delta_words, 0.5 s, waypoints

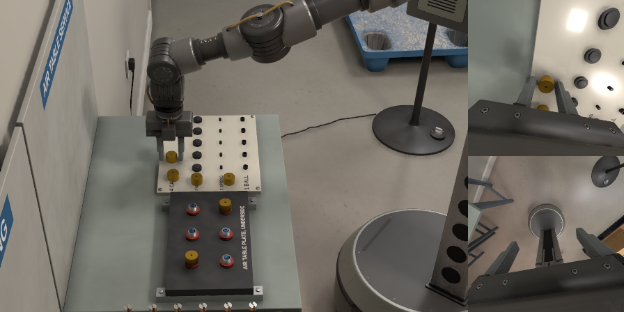R 426 851 1985, 0 100 0, 60 0 80, 110. L -150 1208 1501, 0 100 0, 100 0 0, 37. Camera 2088, 0 63 78, 100 -1 0

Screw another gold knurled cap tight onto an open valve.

R right 0 L up 8 ccw 3 close 16
